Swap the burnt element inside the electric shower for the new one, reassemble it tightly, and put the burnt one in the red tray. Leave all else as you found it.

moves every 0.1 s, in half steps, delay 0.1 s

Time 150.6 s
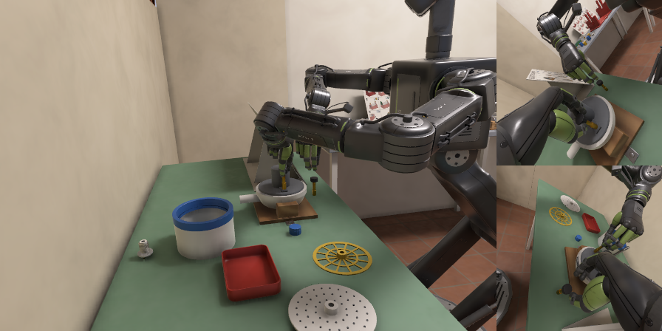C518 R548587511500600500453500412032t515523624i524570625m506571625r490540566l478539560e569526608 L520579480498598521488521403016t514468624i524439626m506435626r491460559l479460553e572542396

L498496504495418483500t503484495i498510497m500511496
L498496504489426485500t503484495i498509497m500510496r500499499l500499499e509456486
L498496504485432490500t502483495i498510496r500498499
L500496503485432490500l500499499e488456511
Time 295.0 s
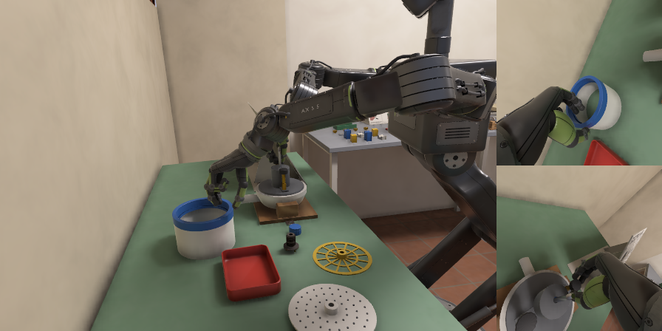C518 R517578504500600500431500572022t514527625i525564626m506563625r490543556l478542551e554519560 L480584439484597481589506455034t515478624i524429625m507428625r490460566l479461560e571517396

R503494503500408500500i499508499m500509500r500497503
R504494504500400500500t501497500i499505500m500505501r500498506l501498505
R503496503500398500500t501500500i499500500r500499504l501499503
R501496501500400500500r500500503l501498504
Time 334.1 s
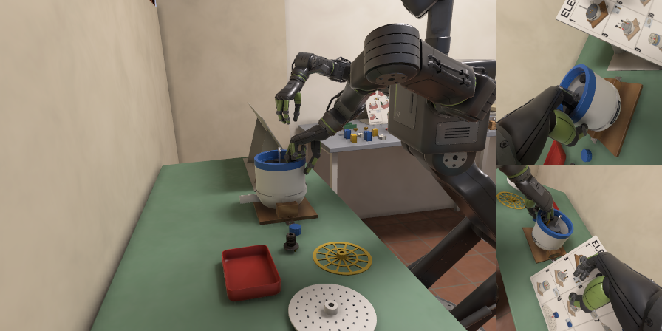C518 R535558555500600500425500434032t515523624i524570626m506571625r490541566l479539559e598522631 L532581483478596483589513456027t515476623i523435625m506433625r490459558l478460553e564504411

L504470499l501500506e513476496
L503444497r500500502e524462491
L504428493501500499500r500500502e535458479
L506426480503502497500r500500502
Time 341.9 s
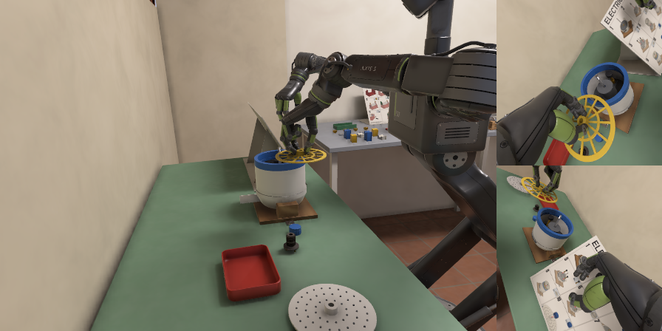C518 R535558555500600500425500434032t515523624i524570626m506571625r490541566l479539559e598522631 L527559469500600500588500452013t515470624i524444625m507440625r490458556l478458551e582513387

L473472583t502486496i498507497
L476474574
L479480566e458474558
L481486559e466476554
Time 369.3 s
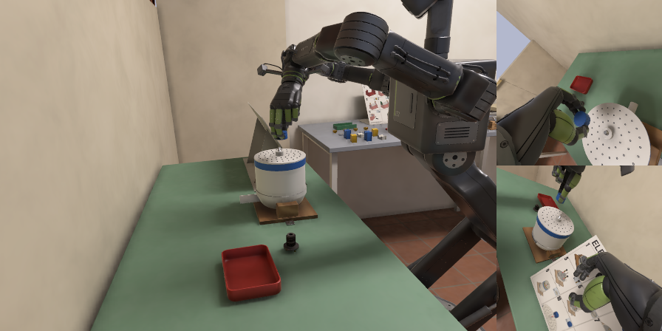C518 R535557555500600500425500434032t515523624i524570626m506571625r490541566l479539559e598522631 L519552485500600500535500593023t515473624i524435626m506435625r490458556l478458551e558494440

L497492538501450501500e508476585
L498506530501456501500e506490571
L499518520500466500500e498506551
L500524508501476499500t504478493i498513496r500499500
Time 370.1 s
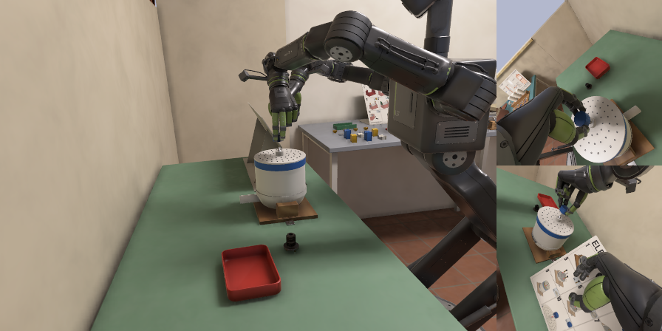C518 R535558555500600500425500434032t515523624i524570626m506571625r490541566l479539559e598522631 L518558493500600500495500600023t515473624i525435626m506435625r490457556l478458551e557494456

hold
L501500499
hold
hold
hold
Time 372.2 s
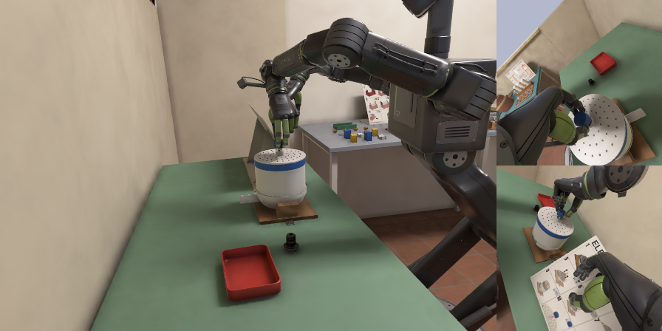C518 R535558555500600500425500434032t515523624i524570626m506571625r490541566l479539559e598522631 L518562492500600500475500597023t515473624i524435625m506435624r490457556l478458551e556497458

L501508499500446497500e498516527
L503508497500448497500e507498537
L503498497500468500500e513484532
hold
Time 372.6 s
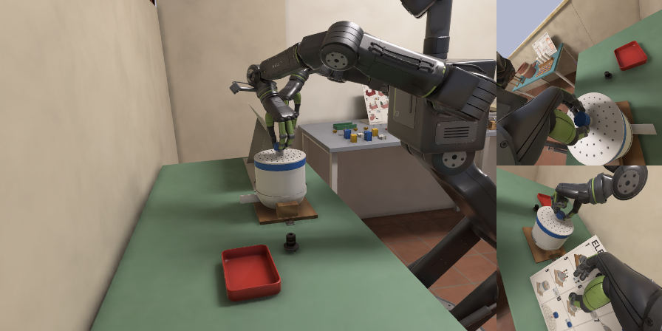C518 R535558555500600500425500434032t515523624i524570626m506571625r490541566l479539559e598522631 L518564493501600499444501583023t515473624i524435625m506435625r490457556l478458551e557497464

L504494496501498501500
hold
hold
hold
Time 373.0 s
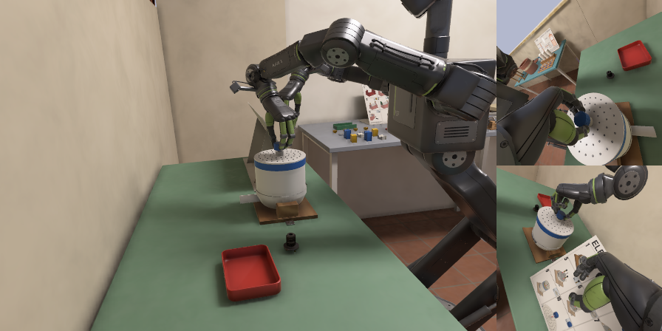C518 R535557555500600500425500434032t515523624i524570626m506571625r490541566l479539559e598522631 L518564492500600500443500582023t516474624i524435625m506435624r490457556l478458551e557497464

hold
L503504497
L503510497
L503508497i498513496m500506498
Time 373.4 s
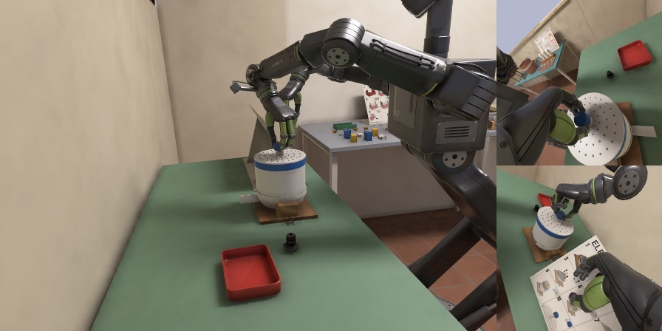C518 R535558555500600500425500434032t515523624i524570626m506571625r490541566l479539559e598522631 L518564492500600500443500582023t516474624i524436625m506436624r490457556l478458551e557497464

hold
hold
L502506496499530499500e499504493
L502508496499560499500e494506476
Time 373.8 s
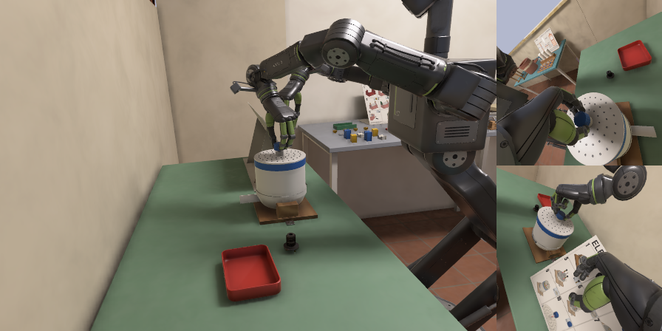C518 R535558555500600500425500434032t515523624i524570626m506571625r490541566l479539559e598522631 L518564492500600499450500587023t516474624i523436625m506436624r490457556l478458551e557497463

L502506496500582500500e497496462
L500506494500596500500
L500506494500604500500
L500506497500604500500
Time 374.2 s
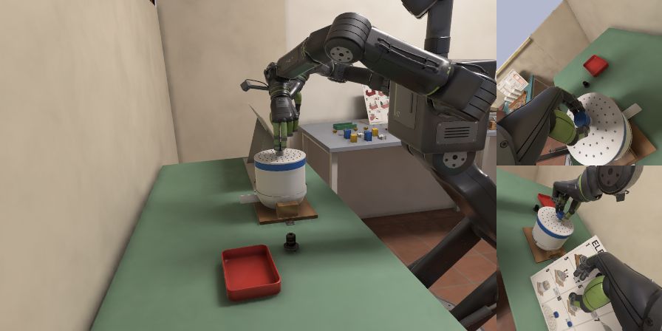C518 R535557555500600500425500434032t515523624i524570626m506571625r490541566l479539559e598522631 L518564492500600500516500599023t516474624i523436625m506436624r490457556l478458551e558493454

L500508497499604499500
L500508497499604499500t501477493
L500508497500604500500
L501508499500604500500e513504411
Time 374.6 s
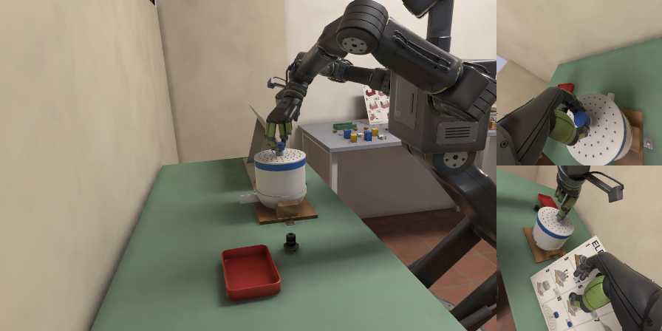C518 R535557555500600500425500434032t515523624i524570626m506571625r490541566l479539559e598522631 L518565492500600500581500559023t516474624i523436625m506436624r490457556l478458551e561490438

L501508499500604500500e516512409
L501508499500604500500e517524407
L503508500500604500500e517534410
L503508500499604501500e517540419
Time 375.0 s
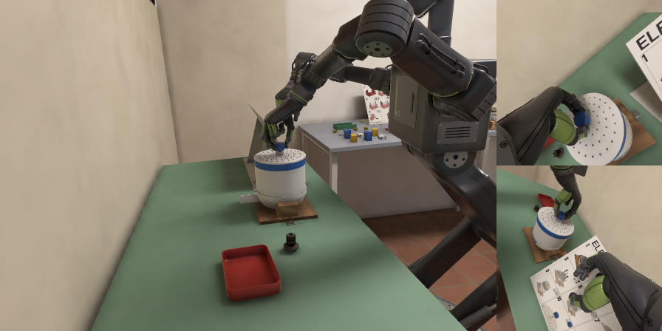C518 R535557555500600500425500434032t515523624i524570626m506571625r490541566l479539559e598522631 L518565493501600500599499486023t515473624i523436625m506436624r490457556l478458551e565494418

L503508500499592501500e514542435
L503508500500582500500e507542452
L503508500500578500500e500544465
L503508500500576500500e491560473
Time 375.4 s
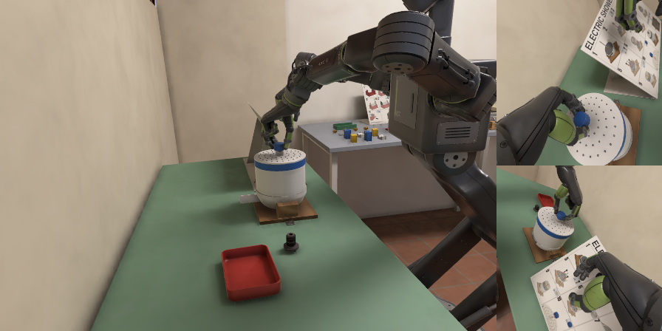C518 R535557555500600500425500434032t515523624i524570626m506571625r490541566l479539559e598522631 L518565493500600499570499429023t515473624i523436625m506435624r490457556l478458551e567502407

L503506500500574500500e481584480
L504506499500578500500e472604493
L504506499500586500500e465602516
L504508499500594500500
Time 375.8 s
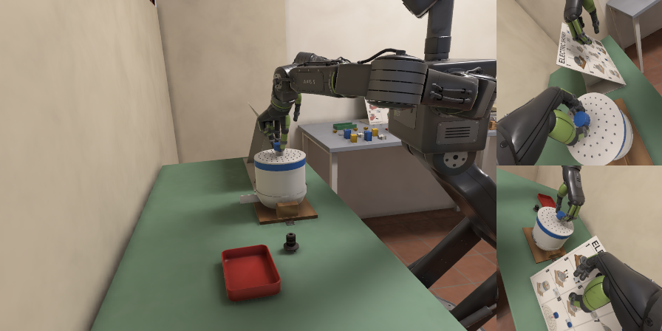C518 R535558555500600500425500434032t515523624i524570626m506571625r490541566l479539559e598522631 L518565493500600499519500402023t515473624i523436625m506435625r490457556l478458551e562521406

L504508499499602499500
L504508499499604499500
L504508499499604499500
L503508497500604500500e464494599
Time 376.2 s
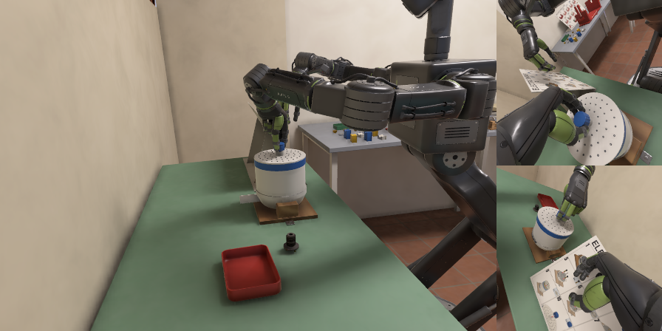C518 R535557555500600500425500434032t515523624i524570626m506571625r490541566l479539559e598522631 L518565493500600500446500416023t515473624i523436625m506435625r490457556l478458551e553528421

Re499496499 L503508497500604500500e472486602
L503506497497598500500e479490601
R500496497500500500500 L503508497497586500500e488480587
L506508497499574501500e496460569
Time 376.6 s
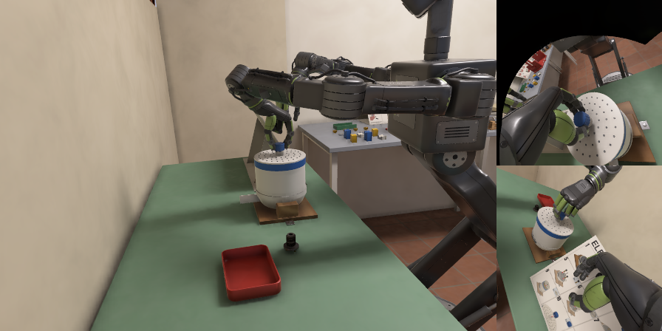C518 R535558555500600500425500434032t515523624i524570626m506571625r490541566l479539559e598522631 L518565493500600500404500472023t515473624i523436625m506435624r490457556l478458551e549523441

L506506497499560501500e502454555
L503506497499532499500
hold
L504506496500502500500
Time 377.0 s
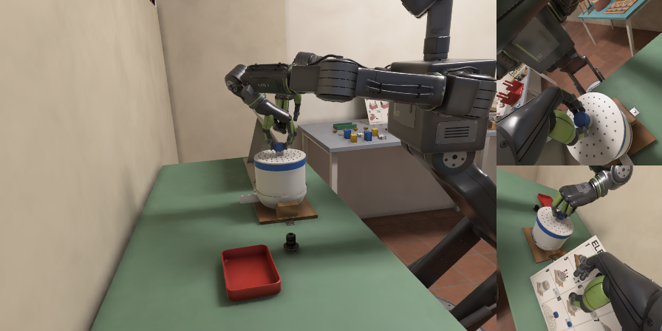C518 R535557555500600500425500434032t515523624i524570626m506571625r490541566l479539559e598522631 L518565493500600500400500498023t515474624i523436625m506436624r490457556l478458551e549517448

hold
hold
L503500497500498500500t501486496i499508498m500503499e503492503
L500494497500494500500t500498500i500501500m500501500e503488506
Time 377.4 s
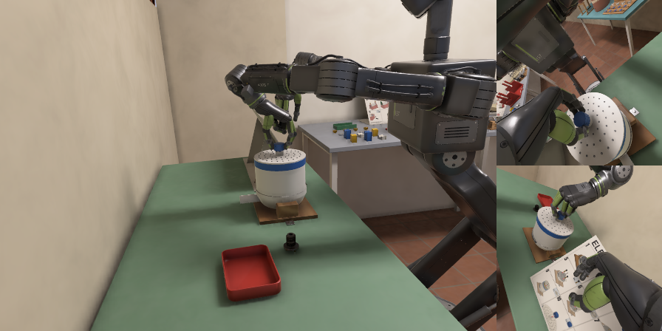C518 R535557555500600500425500434032t515523624i524570626m506571625r490541566l479539559e598522631 L518564493500600500400500498023t515474624i523436625m506435625r490457556l478458551e549516448

L500494497500476500500t500502500i500498500m500499500e502494490
L502494496501454501500t500504500i500497500m500497500
L502496496501428501500t501506500i500494500m500495500r500501501l500501501
L503496497503406500500t501504500i500494500m500494500r500500503e513492411
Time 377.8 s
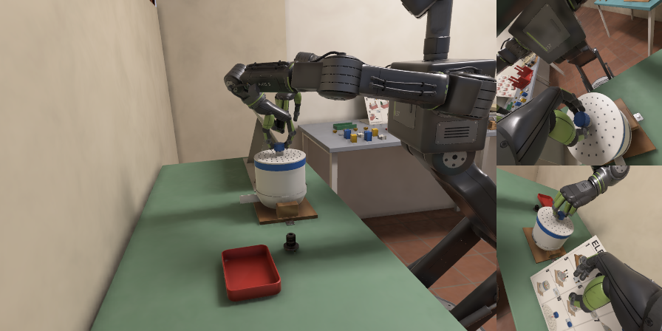C518 R535557555500600500425500434032t515523624i524570626m506571625r490541566l479539559e598522631 L518564492500600499406499465031t515478624i524432625m506431625r490457556l478458551e550515440

L504496499503394500500r500502506l501502505
L504496499503392500500t500499500m500498500r500501504l501501503e533480398
L504496499503392500500t500499500r500503504l501501506
L504496499503394500500r500502503l500501504e548462420
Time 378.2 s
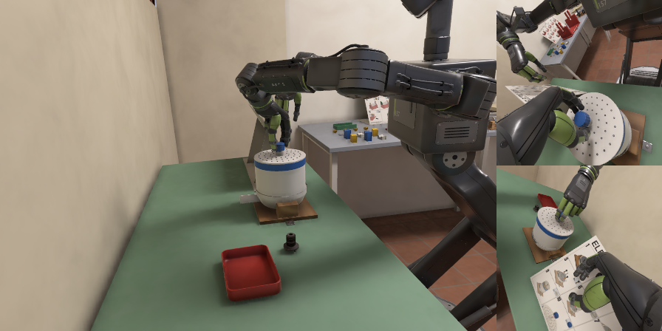C518 R535557555500600500425500434032t515523624i524570626m506571625r490541566l479539559e598522631 L518564492500600499460499408037t515479624i524427625m506427625r490459562l479460555e558511418

L504498499503394500500r500501503l500501504
L503498500503398500500r500500502l500500502e551432464
L503498500503408500500
L501498501501416501500r500499501
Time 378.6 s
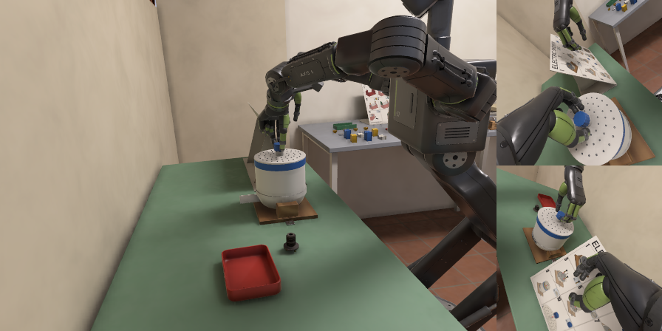C518 R535557555500600500425500434032t515523624i524570626m506571625r490541566l479539559e598522631 L519564492501600499534499406037t515479624i524427625m506427625r490460565l478461559e568496410

L503498503501424501500e544386565
L503496503501438501500
L501496499500448500500e535422579
L503498497500452500500e521458555
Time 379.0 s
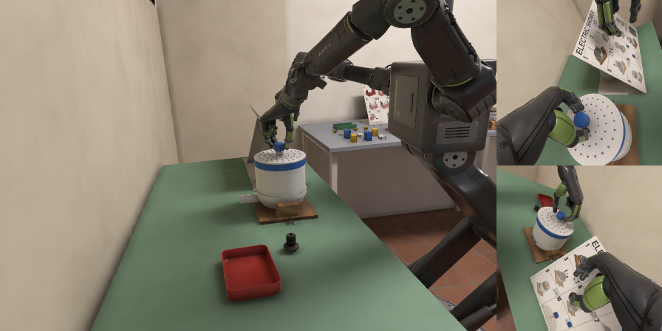C518 R535557555500600500425500434032t515523624i524570626m506571625r490541566l479539559e598522631 L519564493500600500574500433037t515479624i524427625m506427625r490460566l478461560e577475425

L503498497500454500500e511476539
R502498496 L502500496501446499500e510478546
L501498499501436499500e504484545
L501496501500430500500e490500534
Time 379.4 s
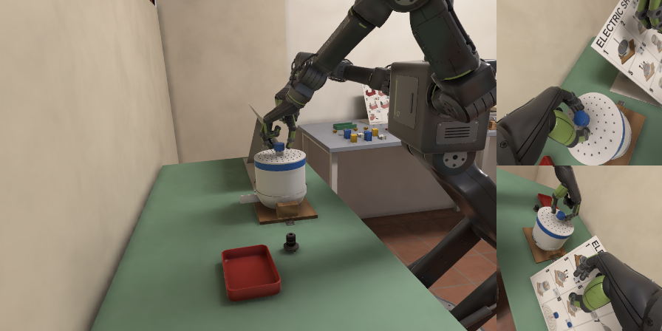C518 R535558555500600500425500434032t515523624i524570626m506571625r490541566l479539559e598522631 L519564492501600500595499468037t515479624i524427625m506427625r490460566l478461560e579470434

L500498500500418500500e474516527
L500500497500404500500e455534531
L500498497500394500500e441550533
L501498499501394499500e434564537
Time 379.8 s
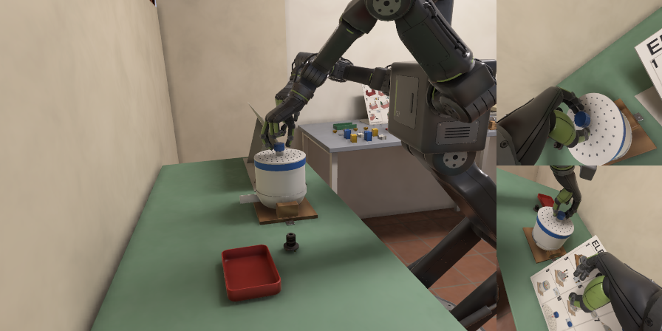C518 R535557555500600500425500434032t515523624i524570626m506571625r490541566l479539559e598522631 L518564492500600500593500537037t515479624i524427625m506427625r490460566l478461560e571477440

L501500499501392499500e432576539
L503500497501390499500e444572552
L503500497500392497500
L504500496500394497500e482534569
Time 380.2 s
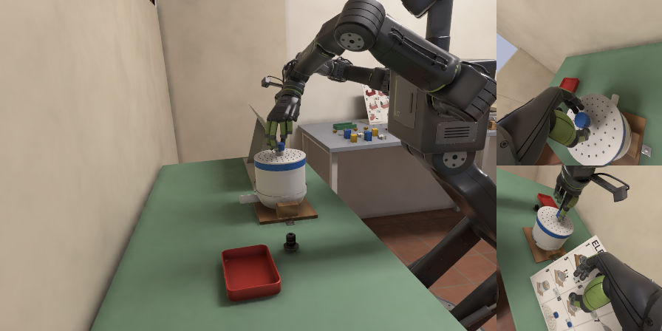C518 R535558555500600500425500434032t515523624i524570626m506571625r490541566l479539559e598522631 L518564492500600500537500593037t515479624i524427625m506427625r490460566l478461560e560490451

L504500499500422500500
L503500497500466500500
L502498496
hold
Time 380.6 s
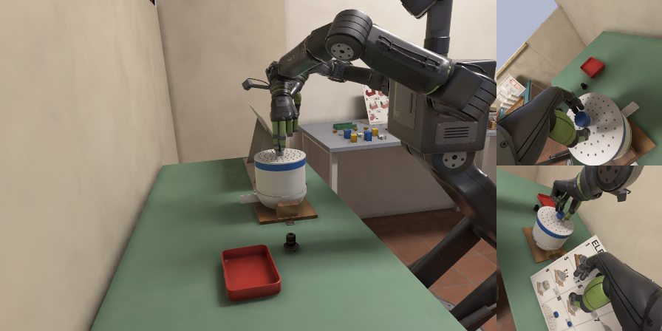C518 R535558555500600500425500434032t515523624i524570626m506571625r490541566l479539559e598522631 L518564493500600500503500600037t515479624i524427625m506427625r490460566l478461560e558493457

L501498499500500500500t500499500i500501500m500501500
L501498499500478500500t500495500i500505500m500505500
L501500499500444500500
L501500499501430499500t500495500i500505500m500505500e481542518
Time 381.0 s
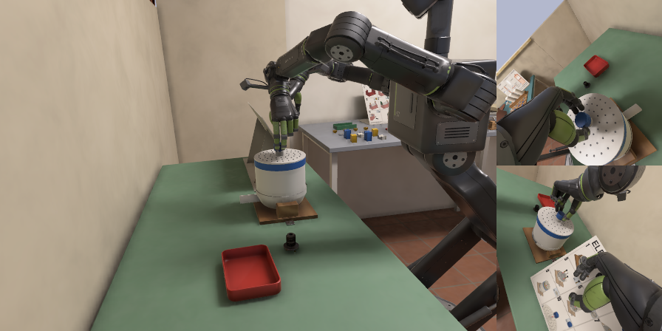C518 R535557555500600500425500434032t515523624i524570626m506571625r490541566l479539559e598522631 L518564493500600500483500599030t515476624i524431625m506431625r490460566l478461560e557496459

L501498499500434500500t500501500i500505500m500505500
L503500497500450500500t500500499i500501500m500501500e498512521
L506500497500466500500t501491498i499504499m500504498r500500499l501500499e512486530
L504496499501492501500t502483496i499507498m500507497r500500497l501500497
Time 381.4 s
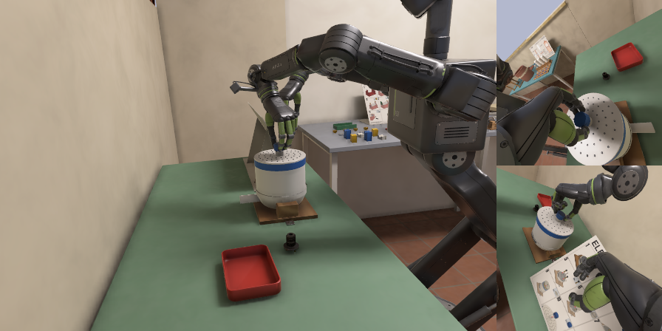C518 R535557555500600500425500434032t515523624i524570626m506571625r490541566l479539559e598521631 L518564492501600499446501584027t515475624i524434625m506433625r490460565l479461559e556499463

L503496500501524501500t502478494i499510497m499509496e502496496
L503496497500556500500m499510496r500500497e497500473
L502496496500584500500t500480494i498511497r500500497l500500498
L502496496500600500500m500510497l501500498
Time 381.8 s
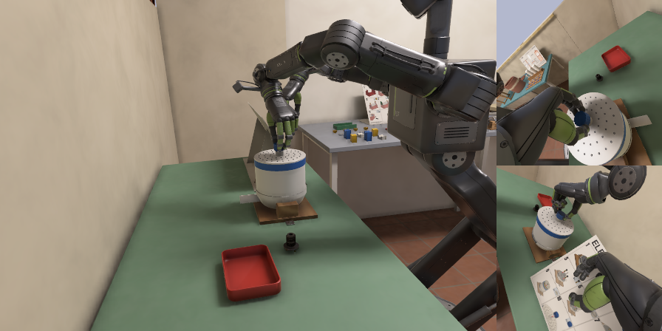C518 R535558555500600500425500434032t515523624i524570626m506571625r490541566l479539559e598522631 L518564493500600500482500598023t516473624i524435625m506434624r490460562l479461556e557496459

L503494497500604500500r500500497l501499498
L503494497500604500500m500509497r500499497l500499498
L503496497501602501500
L503496497501604501500t499479494r500499497l500500498e515482423
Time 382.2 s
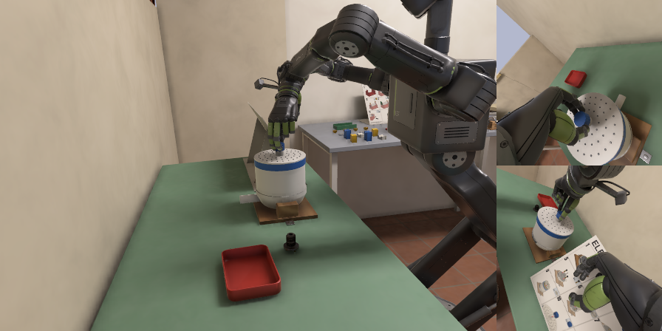C518 R535558555500600500425500434032t515523624i524570626m506571625r490541566l479539559e598522631 L518564493500600500556500583023t516473624i523435625m506434625r490459559l479460554e560490446

L503496497500604500500
L503496497500602500500r500499498l500499498
L503496497501604501500e519514403
L503498497501604501500
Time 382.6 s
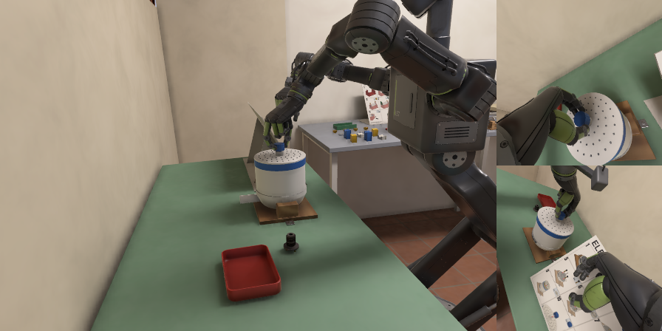C518 R535558555500600500425500434032t515523624i524570626m506571625r490541566l479539559e598522631 L518564493500600499599500517023t516472624i523435625m506434625r490458556l478459551e564491426

L503498497500602500500t499480494r499499499
L503496497501596499500e518540423
L503496497503586500500
L503496497503578500500
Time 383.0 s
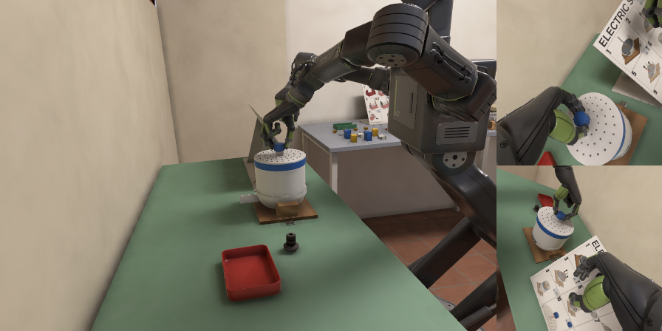C518 R535558555500600500425500434032t515523624i524570626m506571625r490541566l479539559e598522631 L518565493500600499585500447023t515472624i523434625m505433625r490458556l478459551e568499410

L503496497500574500500
L501496499500574500500
L500496497501574499500
L502496496501576499500t498484495i499509497m501508497r500499500
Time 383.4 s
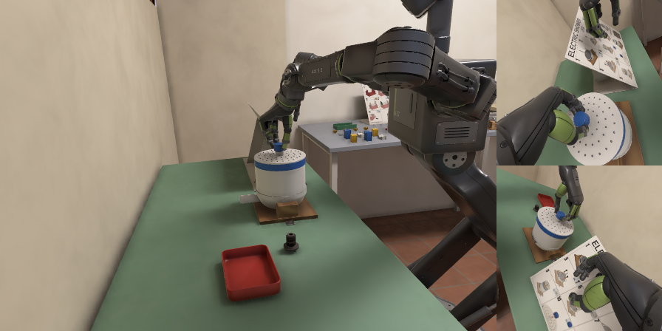C518 R535557555500600500425500434032t515523624i524570626m506571625r490541566l479539559e598522631 L519564493500600499543499410023t515472624i523434625m505433625r490458556l478459551e566509405

L503496497500582500500t499481494i499510497m501509497
L501496499500590500500m500510497
L501496499499596499500e458534561
L501496499499602501500
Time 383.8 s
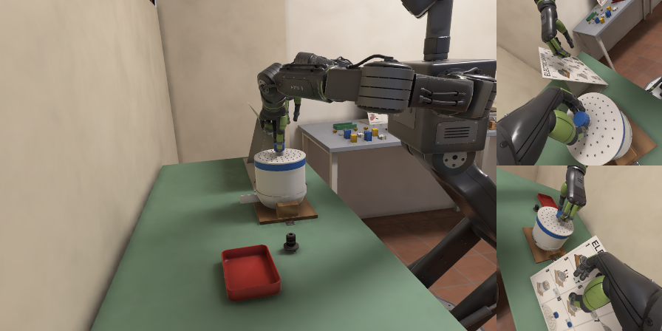C518 R535557555500600500425500434032t515523624i524570626m506571625r490541566l479539559e598522631 L519564492500600500478500402023t514472624i524435625m506433625r490457556l478459551e558520412

L501496499499606501500
L501496499499604501500e461506605
L501496499497606500500
L501496499497596500500
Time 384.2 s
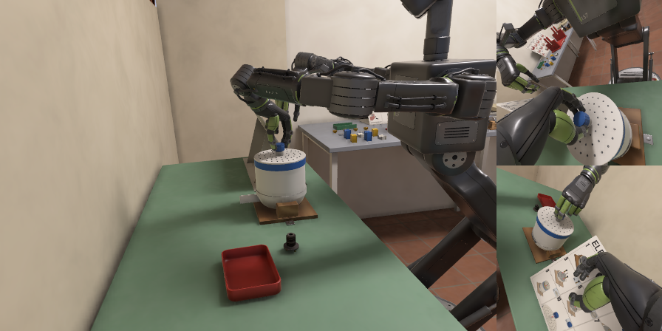C518 R535558555500600500425500434032t515523624i524570626m506571625r490541566l479539559e598522631 L518564492500600501415501447023t514472624i524435625m506433625r490457556l478459551e550523433

L501496499499578501500e490488583
L503496500497568503500e502460569
L503496500497552503500t501480493e505448561
L501496499497526503500
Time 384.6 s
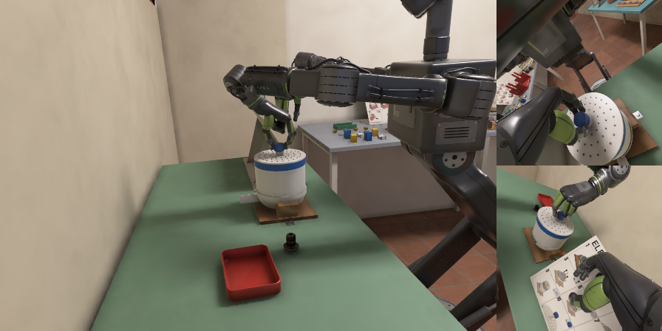C518 R535557555500600500425500434032t515523624i524570626m506571625r490541566l479539559e598522631 L518564492501600501400501496023t514473624i524435625m506434625r490457556l478459551e549516448

L503496497
hold
hold
Lt500488497i499505499m500505498
L503496497500494503500t500499500i500501500m500501500
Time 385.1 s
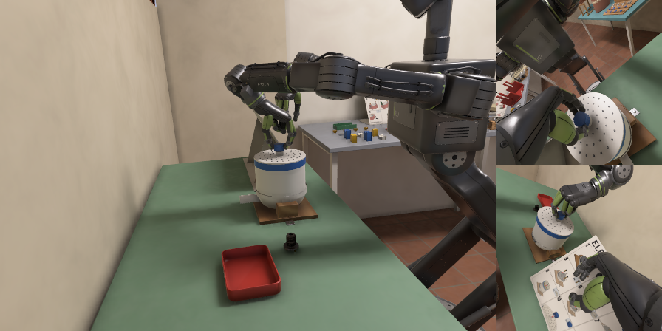C518 R535558555500600500425500434032t515523624i524570626m506571625r490541566l479539559e599522631 L518564492501600500400501499023t515473624i524435625m506434625r490457556l478459551e550515449

L503496497499476501500t500502500i500498500m500498500
L503496497500454500500t500504500i500496500m500496500e503494468
L500498497501426501500t500505500i500494500m500494500r500501502l500501501
L502498496501404501500t501504500i500494500r500502504
